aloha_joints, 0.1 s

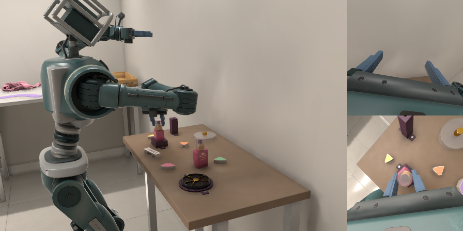R joints 80 17 -91 115 -119 72 46, 379 72 108, 26 36 -90, 81 -58 1, 34. L joints 7 103 35 141 67 -40 -112, 403 204 501, 91 -40 -7, -40 -91 11, 110. Torso joints 422. Base. Camera -140 -1397 595, 36 89 -28, 92 -39 -4
[0.129, 1.792, 0.617, 2.460, 1.170, -0.700, -1.949, 1.00, 1.399, 0.300, -1.586, 2.011, -2.075, 1.259, 0.809, 0.31, 0.422, 0.000, 0.000, 0.000]

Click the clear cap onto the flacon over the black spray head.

[0.129, 1.792, 0.617, 2.461, 1.169, -0.701, -1.948, 1.00, 1.399, 0.303, -1.586, 2.014, -2.075, 1.259, 0.807, 0.45, 0.422, 0.000, 0.000, 0.000]
